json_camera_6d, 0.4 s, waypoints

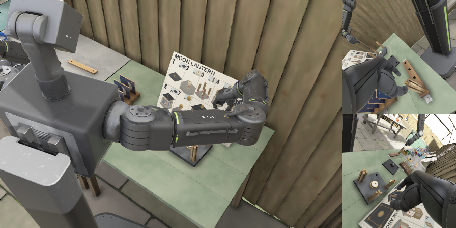R 205 -19 1290, -1 64 76, -94 -27 22, 18, tips 12 17 105, 13 61 105, 5 36 62, -8 33 55, -18 33 50. L -456 -71 1446, 0 65 76, -83 -43 36, 18, tips 13 -18 104, 13 -61 105, 6 -37 62, -9 -34 55, -18 -33 50. Base. Camera 2020, 1 -65 -76
{"right": {"position": [0.205, -0.019, 1.290], "rotation": [-0.348, 0.715, -0.606, -0.938, -0.272, 0.217], "gripper": 0.018, "thumb": [0.012, 0.017, 0.105], "index": [0.013, 0.061, 0.105], "middle": [0.005, 0.036, 0.062], "ring": [-0.008, 0.033, 0.055], "little": [-0.018, 0.033, 0.050]}, "left": {"position": [-0.456, -0.071, 1.446], "rotation": [-0.555, 0.633, -0.539, -0.832, -0.426, 0.356], "gripper": 0.018, "thumb": [0.013, -0.018, 0.104], "index": [0.013, -0.061, 0.105], "middle": [0.006, -0.037, 0.062], "ring": [-0.009, -0.034, 0.055], "little": [-0.018, -0.033, 0.050]}, "base": [0.000, 0.000, 0.000]}

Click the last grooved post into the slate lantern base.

{"right": {"position": [0.208, -0.023, 1.287], "rotation": [-0.323, 0.721, -0.613, -0.946, -0.253, 0.201], "gripper": 0.018, "thumb": [0.013, 0.017, 0.105], "index": [0.013, 0.061, 0.105], "middle": [0.005, 0.036, 0.062], "ring": [-0.008, 0.033, 0.055], "little": [-0.018, 0.033, 0.050]}, "left": {"position": [-0.457, -0.043, 1.477], "rotation": [-0.585, 0.617, -0.527, -0.811, -0.449, 0.375], "gripper": 0.018, "thumb": [0.013, -0.018, 0.104], "index": [0.012, -0.061, 0.105], "middle": [0.006, -0.037, 0.062], "ring": [-0.009, -0.034, 0.055], "little": [-0.018, -0.033, 0.050]}, "base": [0.000, 0.000, 0.000]}
